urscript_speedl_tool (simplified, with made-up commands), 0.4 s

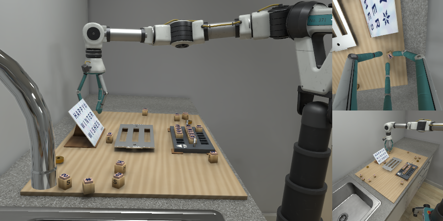R -265 291 1097, 2 100 -1, -78 2 62, 37, tips 0 -25 199, 21 12 199, -21 12 200. Base. Camera 360, 1 25 97, 100 -5 0

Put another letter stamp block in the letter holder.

speedl(in_tool([0.007, 0.012, 0.004, -0.01, 0.00, 0.02]), a=5)
rq_move(201)
set_thumb([0.000, 0.000, 0.000])
set_index([0.000, 0.000, 0.000])
set_middle([0.000, 0.000, 0.000])
set_base([0.000, 0.000, 0.000])
